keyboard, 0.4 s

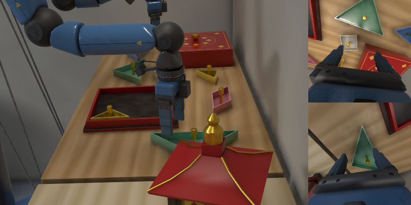R 16 495 985, 0 100 0, 37 0 93, 78. L -21 413 1573, 0 100 0, -6 0 100, 94. Base. Camera 573, -3 40 91, 100 7 0

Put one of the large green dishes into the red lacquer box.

B 52 32 -3.7
